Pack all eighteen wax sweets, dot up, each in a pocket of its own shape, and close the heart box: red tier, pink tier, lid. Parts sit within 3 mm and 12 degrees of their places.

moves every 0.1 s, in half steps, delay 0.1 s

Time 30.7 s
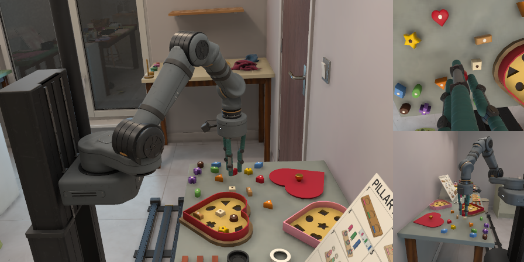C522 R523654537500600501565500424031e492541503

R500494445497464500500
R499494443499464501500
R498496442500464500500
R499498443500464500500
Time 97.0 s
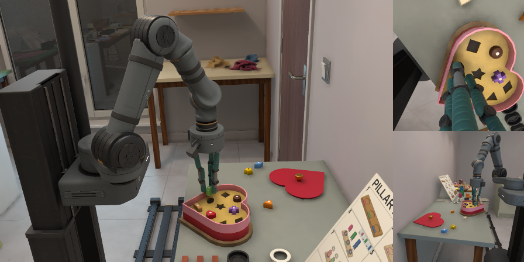C522 R502649502500600500598500521024e474529480

hold
R500500500
hold
R501510499
R501520499500498500500
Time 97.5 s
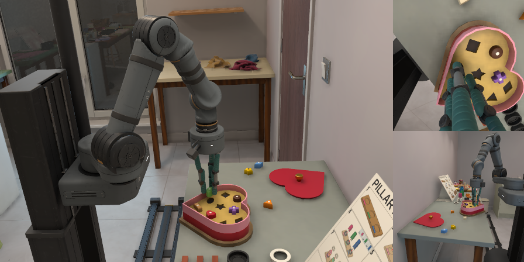C522 R502649502500600500598500522024e474529480

R500524500
R500522500
R500522500
R500518500
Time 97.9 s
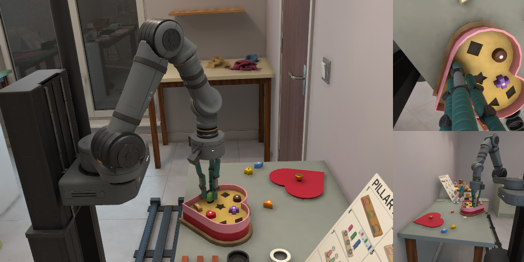C522 R502654502500600500597500522024e477531482

R500510500
hold
hold
R500500500500500500510
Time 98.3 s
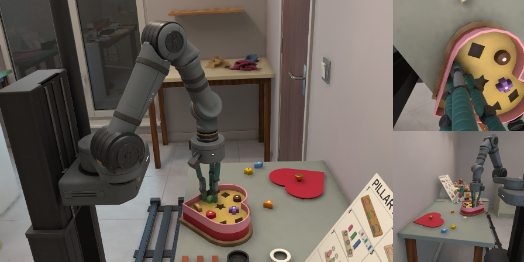C522 R502657502500600500597500522024e478532483

R500500500500500500507
hold
hold
R500488500
